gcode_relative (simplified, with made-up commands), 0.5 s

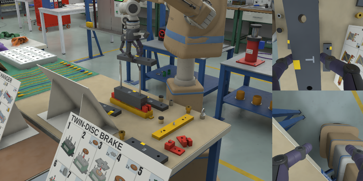R 303 -348 946, 0 0 -100, -100 0 0, 64, tips 0 -19 146, 0 62 147. L 319 219 1096, -1 0 -100, 67 75 -1, 43, tips 0 10 145, 0 -50 147. Base. Camera 440 1520 1510, -9 -91 -40, -99 10 -1

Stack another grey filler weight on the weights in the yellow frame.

T2 G91 G1 X-0.2 Y-0.2 Z0.1 A0.0 B0.0 C0.0 S28.1
M100 (base) 1.1 0.0 -9.1
